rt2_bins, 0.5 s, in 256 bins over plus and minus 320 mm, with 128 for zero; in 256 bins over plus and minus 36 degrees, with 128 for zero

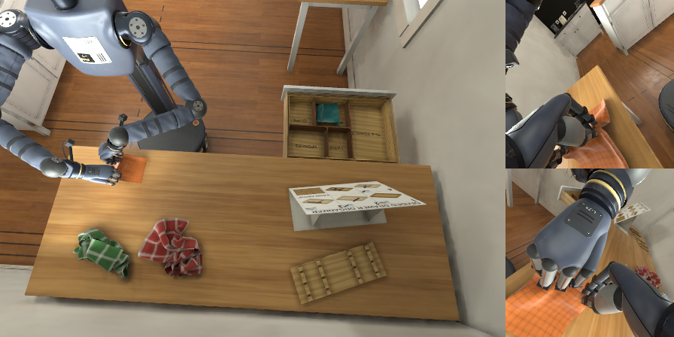R 543 25 221, -5 2 -100, -1 100 2, 0, tips 15 39 125, 21 53 126, 4 51 126, -12 47 122, -27 49 110. L 453 24 220, 7 -2 -100, -1 100 -2, 0, tips 14 -37 125, 22 -52 126, 4 -51 126, -13 -47 121, -27 -49 109. Base. Camera 839 608 1202, -30 2 -95, 2 100 1

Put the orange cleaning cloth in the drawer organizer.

0 126 138 149 128 128 128 254 128 128 128 128 128 128 128 128 128 128 128 128 128 128 128 126 138 149 128 128 128 255 128 128 128 128 128 128 128 128 128 128 128 128 128 128 128 128 128 128
